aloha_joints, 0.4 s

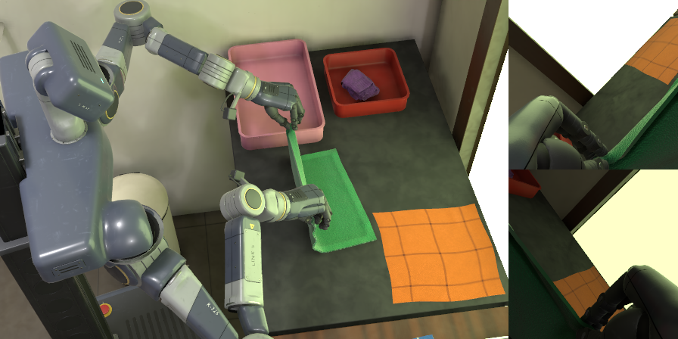R joints 55 73 -83 128 33 -81 54, 471 -154 154, 30 -7 -95, 94 21 28, 0, tips 18 37 125, 21 51 126, 7 47 126, -13 47 122, -28 49 109. L joints 55 85 -88 115 48 -53 45, 525 121 156, 30 -7 -95, -86 42 -30, 0, tips 16 -38 125, 22 -53 126, 7 -51 126, -13 -47 122, -28 -49 110. Torso joints 466. Base. Camera 110 -959 1429, 17 60 -78, 94 -33 -5
[0.953, 1.489, -1.537, 2.001, 0.835, -0.920, 0.793, 0.00, 0.016, -0.038, 0.125, 0.022, -0.053, 0.126, 0.007, -0.051, 0.126, -0.013, -0.047, 0.122, -0.028, -0.049, 0.110, 0.961, 1.278, -1.441, 2.241, 0.576, -1.417, 0.936, 0.00, 0.018, 0.037, 0.125, 0.021, 0.051, 0.126, 0.007, 0.047, 0.126, -0.013, 0.047, 0.122, -0.028, 0.049, 0.109, 0.466, 0.000, 0.000, 0.000]

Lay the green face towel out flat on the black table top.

[1.145, 1.264, -1.769, 2.181, 0.457, -0.904, 0.887, 0.00, 0.019, -0.073, 0.108, 0.019, -0.031, 0.116, 0.005, -0.040, 0.120, -0.013, -0.047, 0.122, -0.027, -0.049, 0.110, 1.086, 1.108, -1.840, 2.385, 0.173, -1.385, 1.051, 0.00, 0.020, 0.071, 0.108, 0.019, 0.031, 0.117, 0.005, 0.038, 0.120, -0.013, 0.047, 0.122, -0.028, 0.049, 0.109, 0.466, 0.000, 0.000, 0.000]
